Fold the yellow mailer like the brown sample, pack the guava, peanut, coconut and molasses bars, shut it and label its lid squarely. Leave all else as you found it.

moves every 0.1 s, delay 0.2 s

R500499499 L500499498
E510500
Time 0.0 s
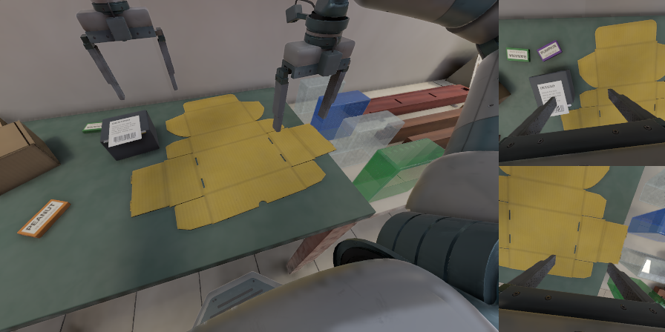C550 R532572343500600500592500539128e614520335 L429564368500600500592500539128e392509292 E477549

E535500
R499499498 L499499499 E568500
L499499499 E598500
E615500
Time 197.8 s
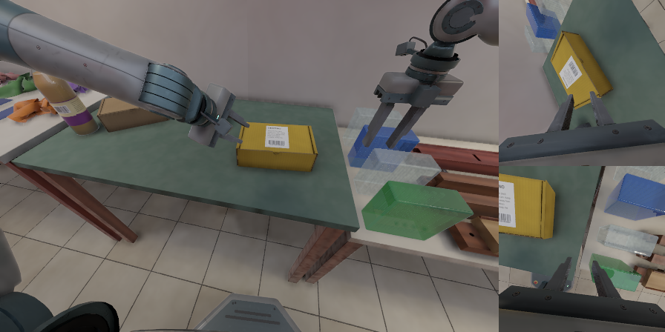C546 R586580341500600500599500488050e640509276 L494582359543570557458571444040e386505316 E506546

hold
hold
hold
hold
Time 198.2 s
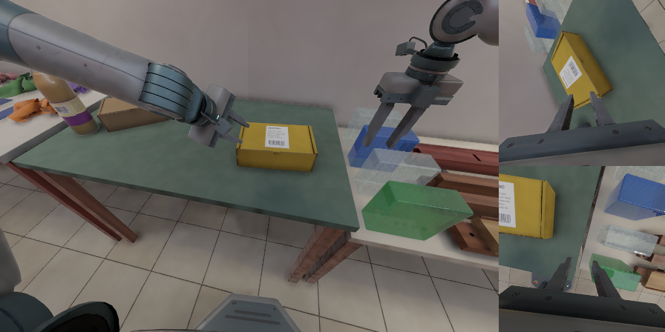C546 R586580341500600500599500488050e640509276 L494582359543570557458571444040e386505316 E506546

done
